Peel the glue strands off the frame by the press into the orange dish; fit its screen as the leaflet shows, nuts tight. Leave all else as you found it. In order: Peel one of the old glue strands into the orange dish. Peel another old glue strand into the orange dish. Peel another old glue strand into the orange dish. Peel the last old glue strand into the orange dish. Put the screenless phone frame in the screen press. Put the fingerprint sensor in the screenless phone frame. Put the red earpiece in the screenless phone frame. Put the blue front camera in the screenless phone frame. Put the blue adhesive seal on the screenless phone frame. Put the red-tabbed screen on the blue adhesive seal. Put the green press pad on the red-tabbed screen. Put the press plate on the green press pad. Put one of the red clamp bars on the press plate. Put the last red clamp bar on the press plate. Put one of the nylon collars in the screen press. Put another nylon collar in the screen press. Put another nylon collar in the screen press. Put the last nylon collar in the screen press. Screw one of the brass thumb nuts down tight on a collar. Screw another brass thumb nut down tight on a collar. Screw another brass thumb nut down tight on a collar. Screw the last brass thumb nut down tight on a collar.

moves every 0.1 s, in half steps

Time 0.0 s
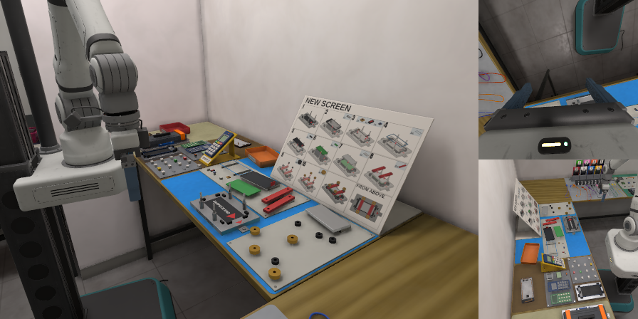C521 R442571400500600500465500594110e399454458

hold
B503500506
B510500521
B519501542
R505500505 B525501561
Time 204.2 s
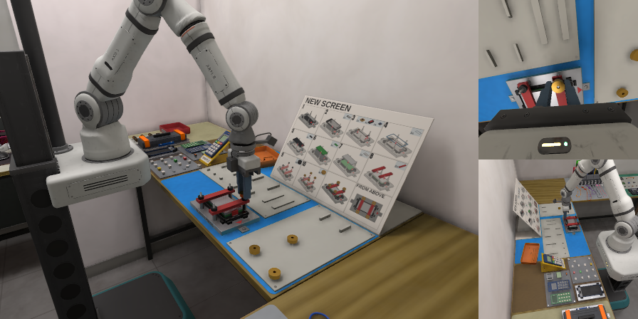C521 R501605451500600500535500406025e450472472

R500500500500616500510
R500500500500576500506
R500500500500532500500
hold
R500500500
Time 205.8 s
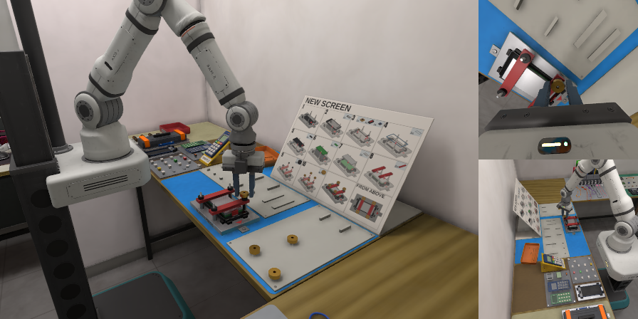C521 R501605450500600500599500488031e450472472

R500500500500378500500
R500500500500378500500
R500500500500378500500
R500500500500378500500
R500500500500378500500
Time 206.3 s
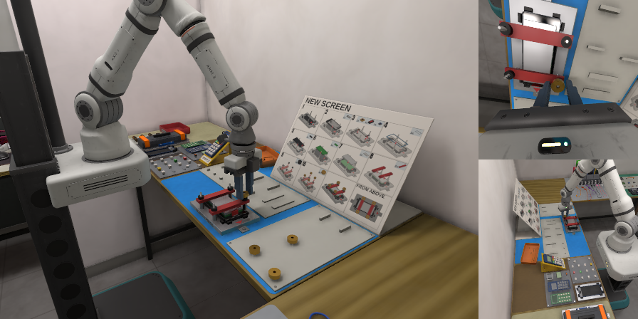C521 R502605450501600500560500580031e450472472

R498500500500378500500
R498498500500378500500
R500498500500378500500
R500498500500378500500
R500500500500378500500
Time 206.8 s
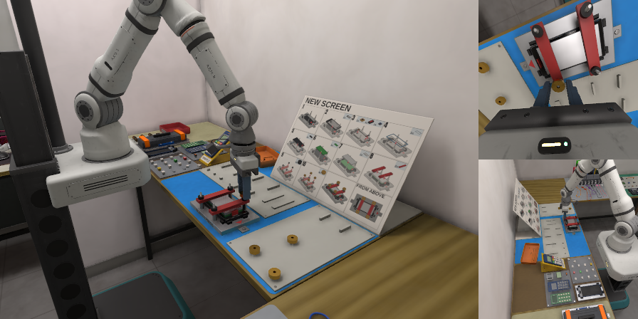C521 R501605450501600500460500592031e450472472

R500500500500378500500
R500500500500378500500
R500500500498378500500
R500500500498378500500
R500498500500378500500
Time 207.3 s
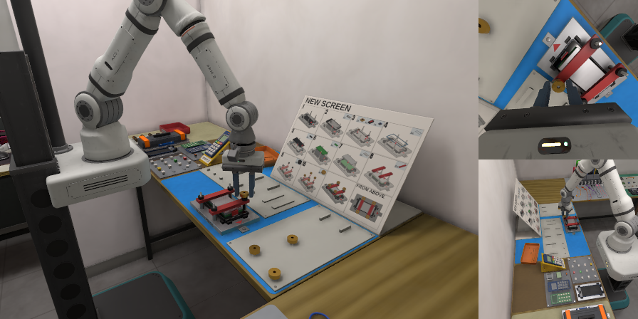C521 R501605450500600499401500511031e450472472

R500498500500378500500
R500500500500378500500
R500500500500378500500
R500500500500386500500
R500500500500426500500
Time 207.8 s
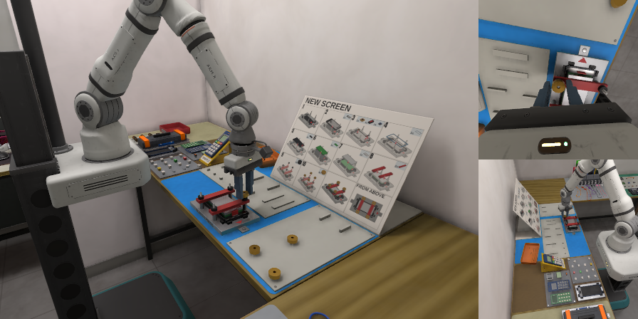C521 R501605450500600500437500422031e450472472

R500500500500468500500
hold
hold
hold
R500498500500548500486
R500500500500594500500
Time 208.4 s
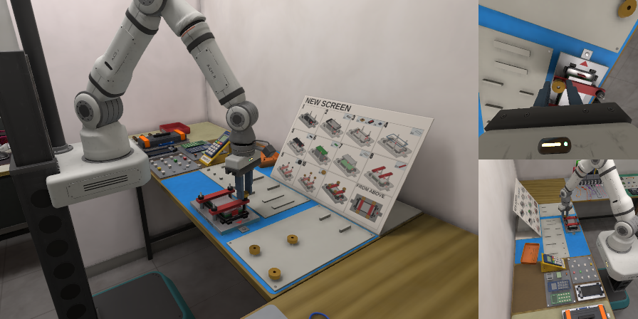C521 R501605450500600500435500424031e450472472

R500500500500620500500
R500500500500620500500
R502500500500622498500
R502500500500622498500
R502500500500622500500
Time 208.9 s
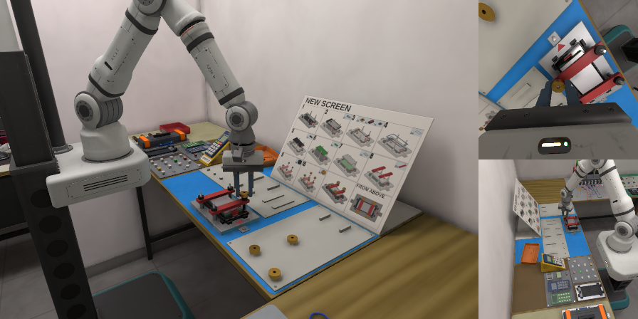C521 R501605450500600500402500518026e450472472

R502500500500622500500
R502500500500622500500
R502500500500622500500
R502500500500622500500
R502500500500622500500
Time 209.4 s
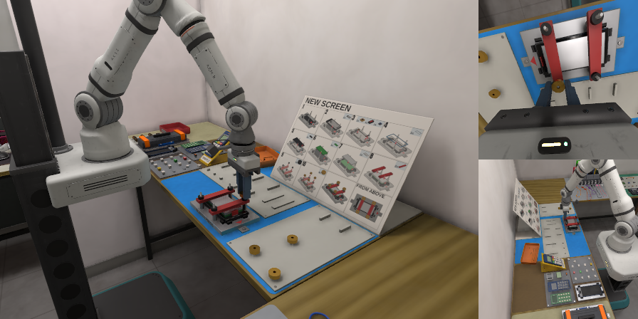C521 R501605450500600500466500594026e450472472

R502500500500622500500
R502500500500622500500
R502500498500622500500
R502500498500622500500
R502500498500622500500
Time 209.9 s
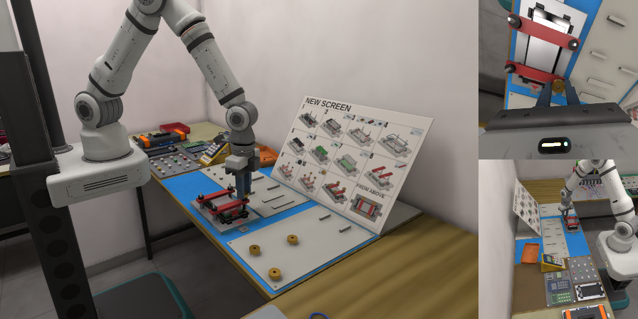C521 R501605451500600500564500577026e450472472

R502500498500622500500
R502500498500622500500
R502500498500622500500
R502500498500622500500
R502500498500622500500
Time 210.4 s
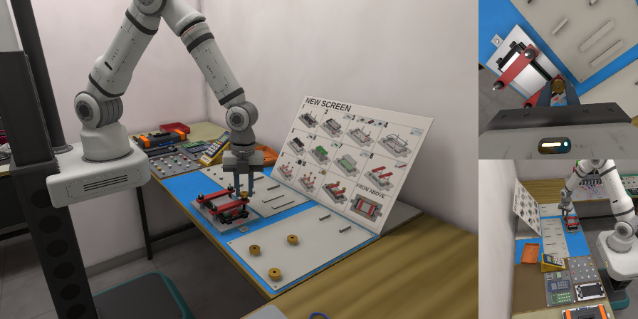C521 R501605451500600500599500483026e450472472

R500500498500622500500
R500500498500622500500
R500500498500622500500
R500500498500622500500
R500500498500622500500
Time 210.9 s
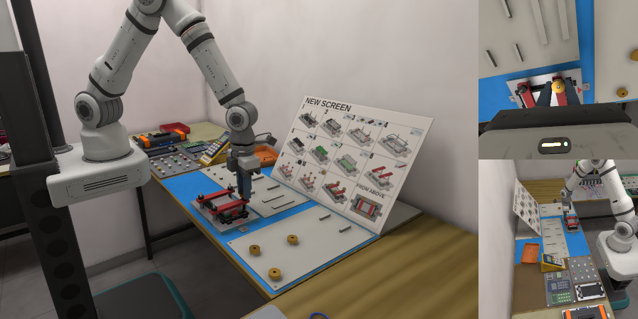C521 R501605451501600500535500406026e450472472

R500500500500616500510
R500500500500576500506
R500500500500532500500
hold
hold
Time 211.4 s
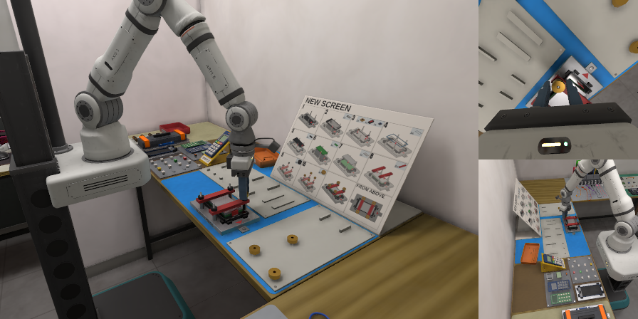C521 R501605450501600500480500402032e450472472

hold
R500500500500454500500
R500500500500408500500
R500500500500380500500
R500500500500378500500
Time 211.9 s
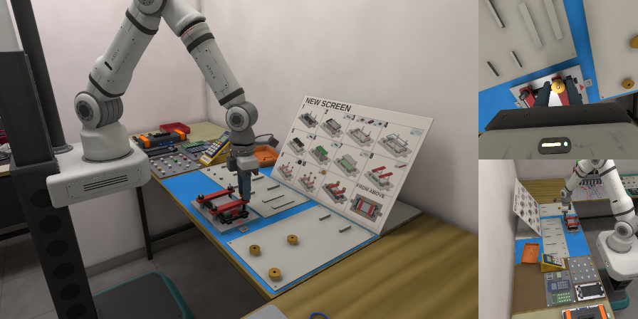C521 R501605450501600500540500408032e450472472

R500500500500378500500
R500500500500378500500
R500500500500378500500
R500500500500378500500
R500500500500378500500
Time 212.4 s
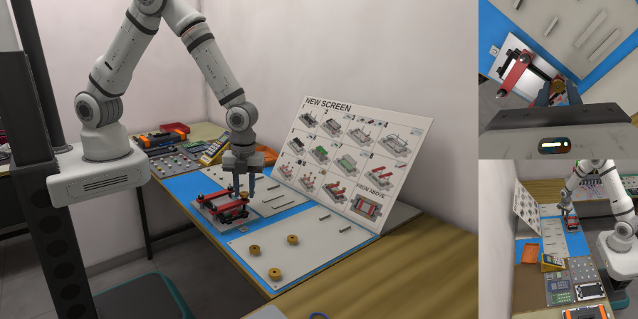C521 R501605450501600500599499488032e450472472

R500498500500378500500
R500498500500378500500
R500500500500378500500
R500500500500378500500
R500500500500378500500
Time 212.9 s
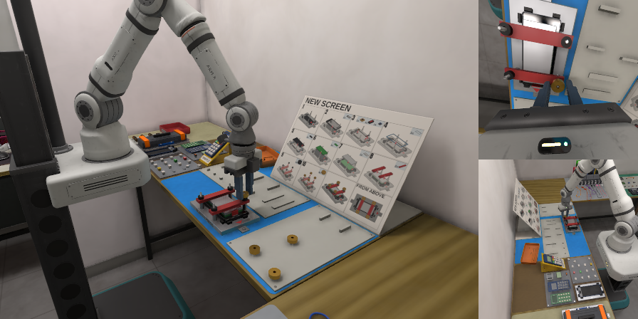C521 R502605450500600500560500580032e450472472

R500498500500378500500
R500500500500378500500
R500500500500378500500
R500500500500378500500
R500500500500378498500
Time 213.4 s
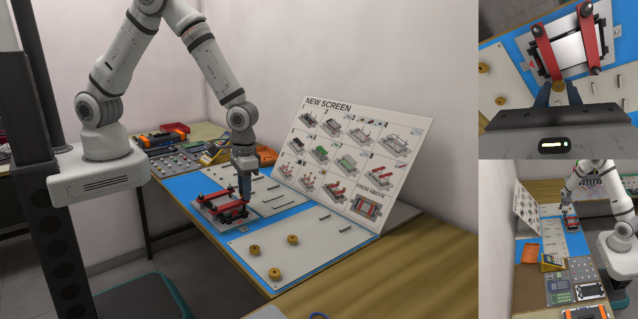C521 R502605450500600500460500592032e450472472

R500500500500378498500
R498500500500378500500
R498500500498378500500
R500500500498378500500
R500500500500378500500
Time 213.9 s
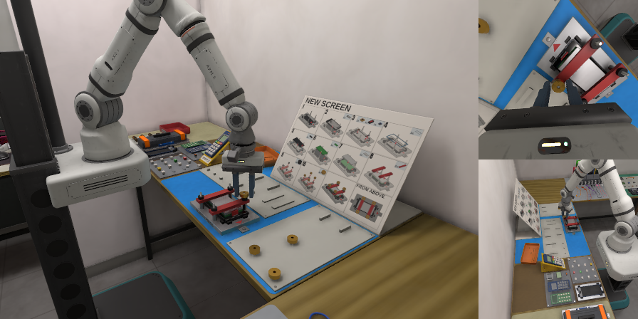C521 R501605450501600500401501512032e450472472

R500498500500378500500
R500500500500378500500
R500500500500378500500
R500500500500386500500
R500498500500426500500
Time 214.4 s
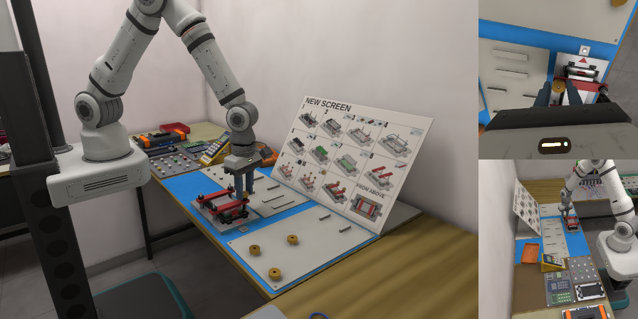C521 R501605450500600500437500422032e450472472

R500498500500468500500
R500500500
hold
hold
R500500500500548500486
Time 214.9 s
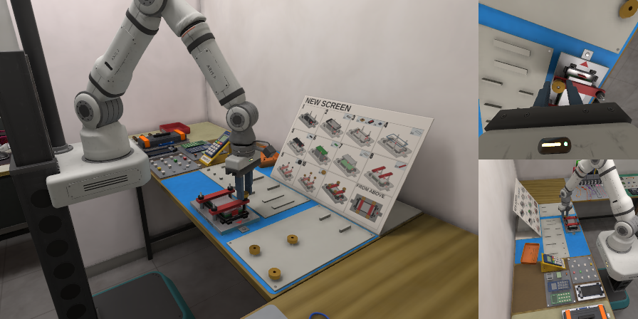C521 R501605450500600500441500419032e450472472

R500500500500594500500
R500500500500620500500
R500500500500620500500
R500500500500622500500
R502500500500622500500
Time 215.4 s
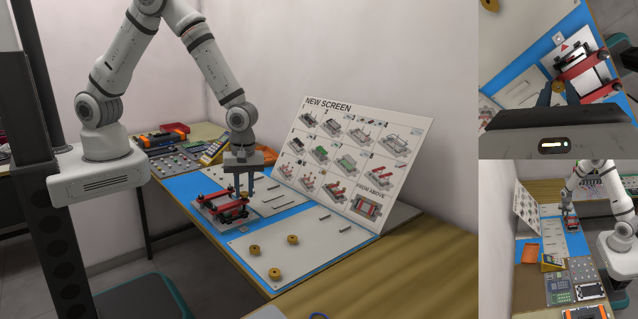C521 R501606450500600500400500507026e450472472

R502500500500622500500
R502500500500622500500
R502500500500622500500
R502500500500622500500
R502500500500622500500
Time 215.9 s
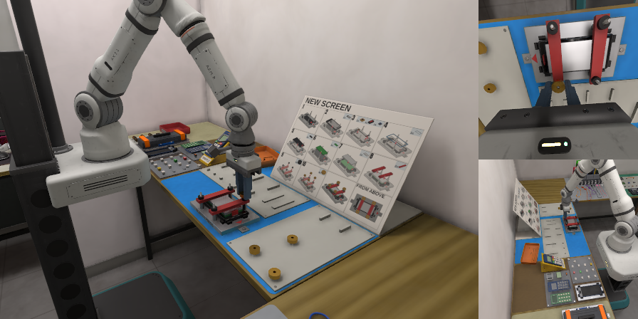C521 R501606450501600500456500590026e450472472

R502500500500622500500
R502500500500622500500
R502500500500622500500
R502500498500622500500
R502500498500622500500
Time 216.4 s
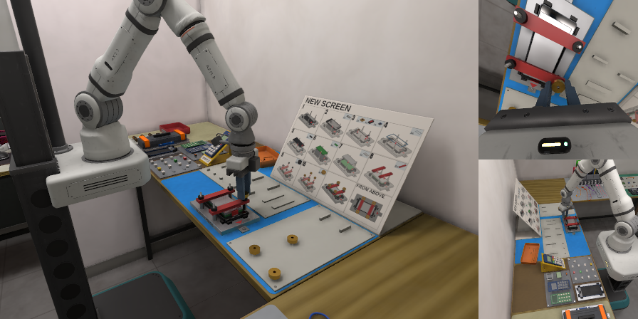C521 R501606451501600500556500583026e450472472

R502500498500622500500
R502500498500622500500
R502500498500622500500
R502500498500622500500
R502500498500622500500
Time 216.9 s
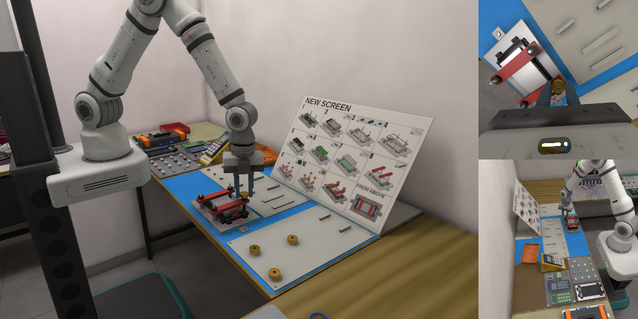C521 R501606451501600500600499493026e450472472

R502500498500622500500
R500500498500622500500
R500500498500622500500
R500500498500622500500
R500500498500622500500
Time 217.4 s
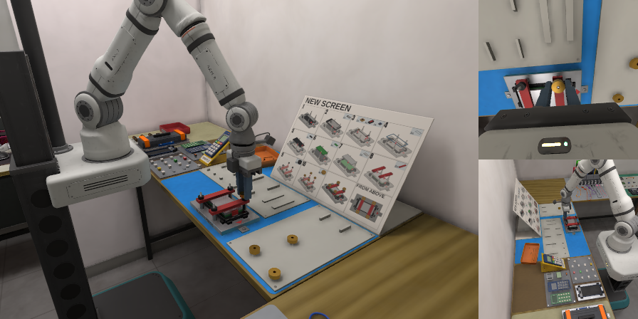C521 R501606451500600500544499410026e450472472

R500500498500622500500
R500500498500616500510
R500500500500462500505
hold
hold
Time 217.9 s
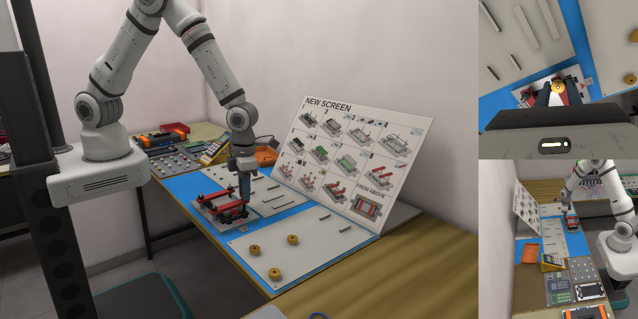C521 R501606450500600500530500405031e450472472

hold
hold
R500500500500502500469
hold
hold
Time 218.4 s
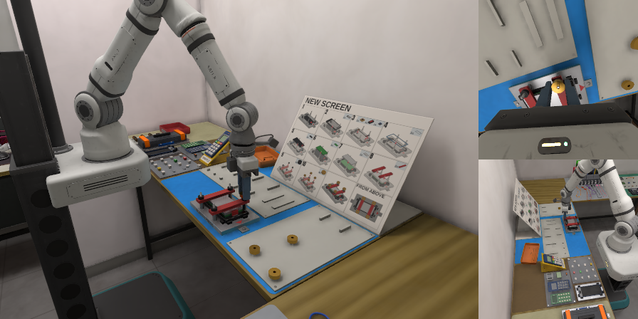C521 R501606451500600500531500405025e450472472

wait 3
R500500500500514500500
R500500500500526500500
R500500500500534500500
R500500500500534500500
R500500500500524500500
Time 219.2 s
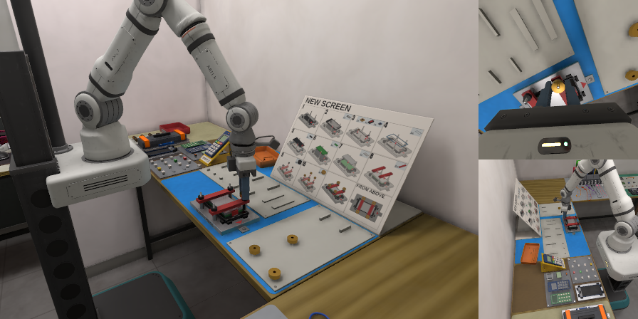C521 R501606451500600500514500401026e450472472

hold
R500500500500506500500
hold
hold
R500500500500514500500
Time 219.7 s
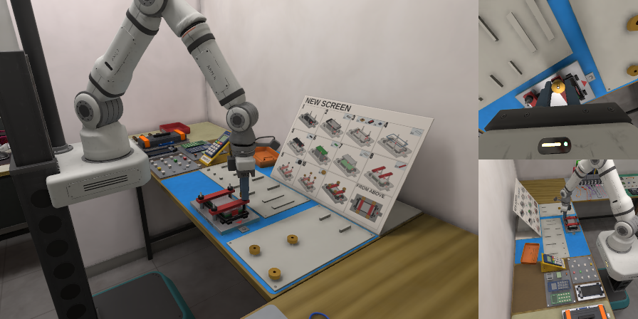C521 R501606450500600500510500400026e450472472

R500500500500524500500
R500500500500522500500
hold
hold
R500500500500502500510
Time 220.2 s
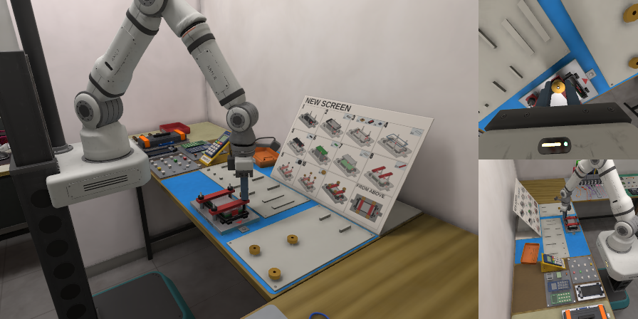C521 R502606450500600500500500400026e450472472

R500500500500502500506
hold
hold
R498498500500494500500
R500498500500456500500
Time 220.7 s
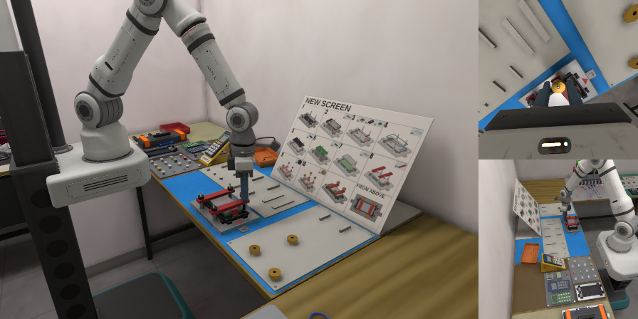C521 R501606450500600500502500400032e450472472

R500500500500416500500
R500500500500392500500
R500500500500394500500
R500498500500430500500
R500500500500470500500
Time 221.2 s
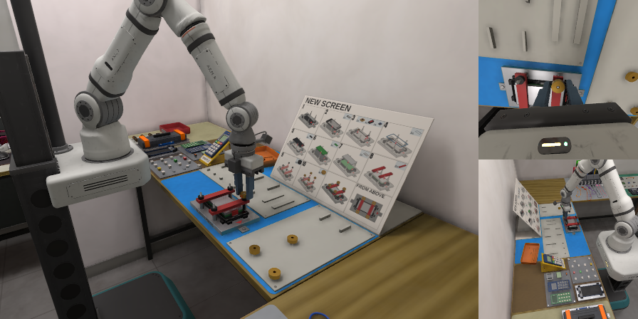C521 R501606450500600499569499428032e450472472

hold
R500500500500500500468
hold
hold
hold
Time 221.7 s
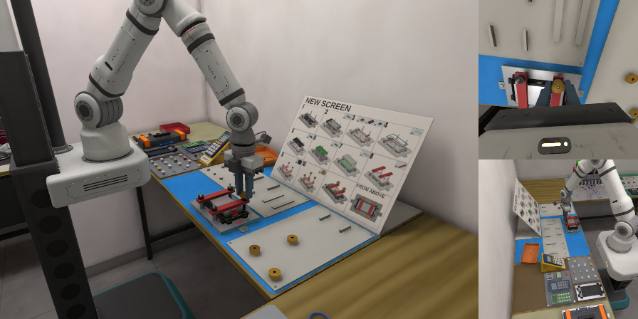C521 R501606451500600499570499428026e450472472

hold
hold
R500500500500512500500
R500500500500524500500
R500500500500532500500
R500500500500532500500
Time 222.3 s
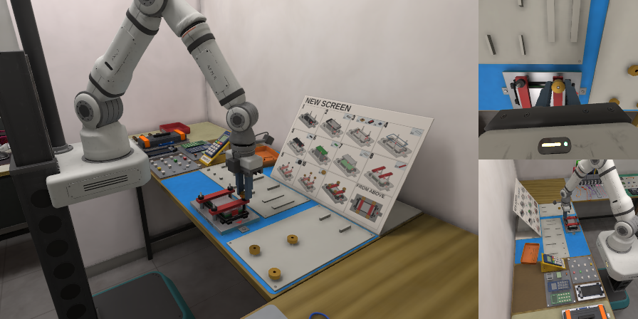C521 R501606451500600500559500419026e450472472

R500500500500522500500
hold
hold
R500500500500516500500
R500500500500532500500
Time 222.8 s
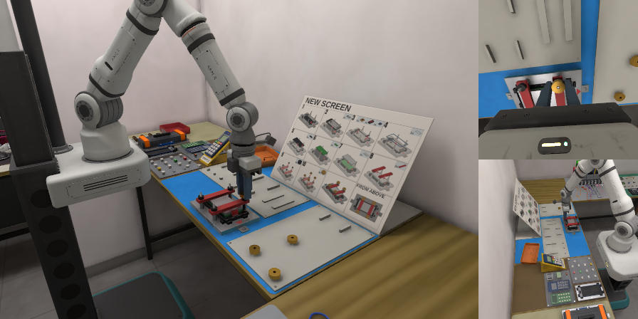C521 R501606451500600500547500412025e450472472

R500500500500540500500
R500500500500538500500
R500500500500526500500
hold
hold
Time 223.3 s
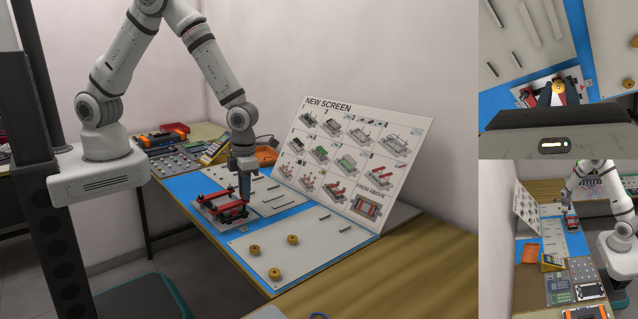C521 R502606451500600500529500404024e450472472

hold
R498500500500504500512
hold
hold
hold
hold
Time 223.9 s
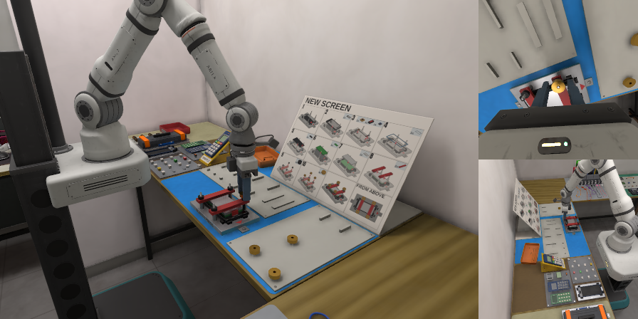C521 R501606451500600500527500404036e450472472

hold
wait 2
R501478496
R502460490500498500503
R503458476500490498500
R503474464500480500500
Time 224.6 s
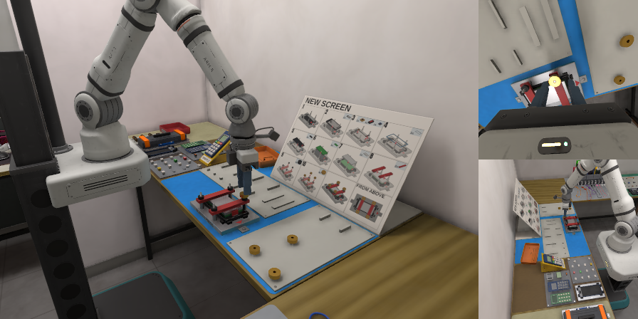C521 R502599448501600500531500405039e447470472

R506492450500470500500
R507502442500462500500
R506510436500458500500
R507514432500458500500
R509516431500458500500
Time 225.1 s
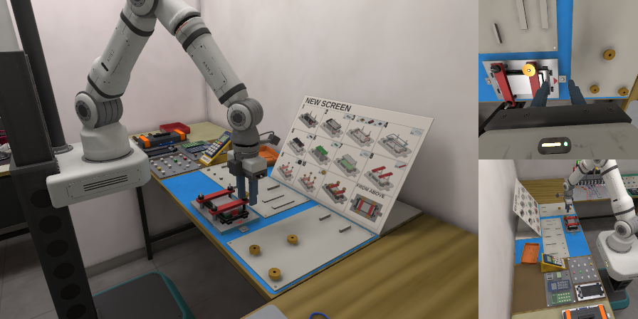C521 R503601432500600500560500420039e448473465

R508516428500458500500
R508516428500458500500
R507516430498458500500
R507518430498458500500
R507516434500458500500
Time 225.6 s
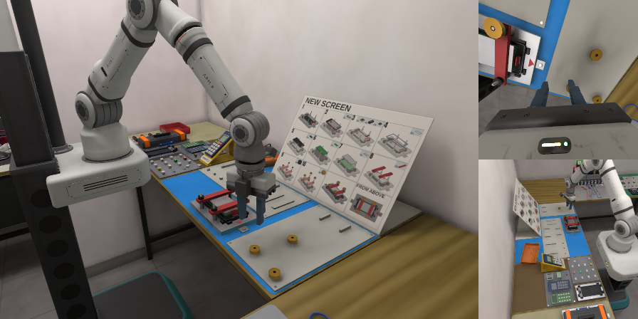C521 R505605415500600500585500447039e450481455

R507516440500458500500
R506516450500462498500
R505520462500474500500
R504520470
R503516482
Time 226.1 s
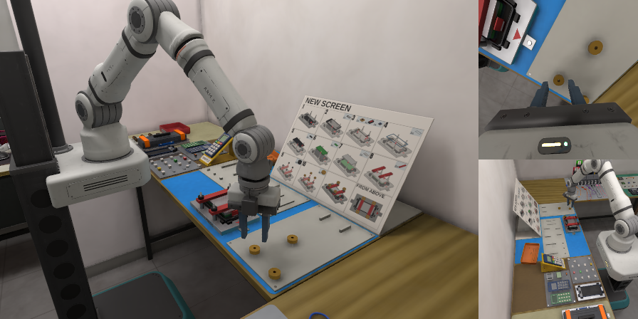C521 R506610404500600500595500468039e452488447

hold
hold
hold
hold
R498516500
R498532500
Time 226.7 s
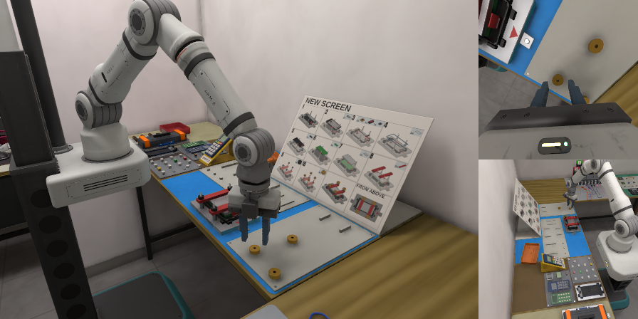C521 R506612404500600500595500467039e452489447

R498542500
R500534500
R500522500
R500508500
hold
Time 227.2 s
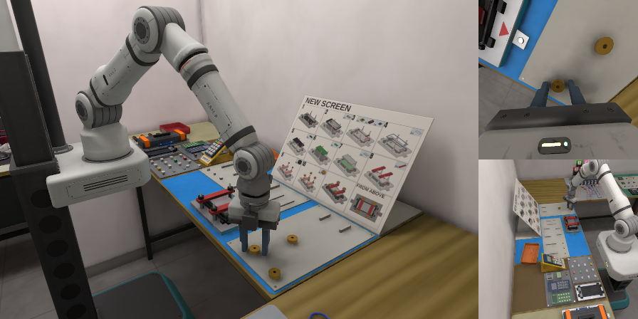C521 R506618404500600500595500467039e455494445

hold
hold
R500500500500500500479
hold
hold
hold
